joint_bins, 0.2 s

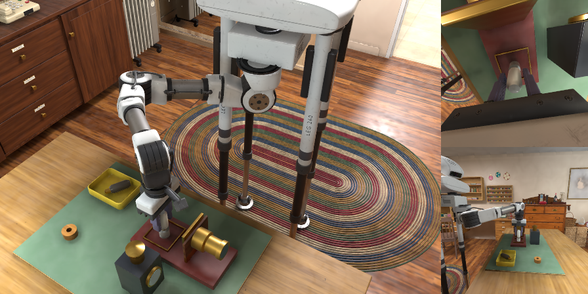R joints 64 96 -80 108 -81 99 -37, 701 -80 93, -1 0 -100, 99 -13 -1, 35. Torso joints 558. Base. Camera 1250 322 946, -68 -30 -67, -40 92 0

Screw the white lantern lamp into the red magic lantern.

129 131 126 128 130 125 40 81 128 128 128 128
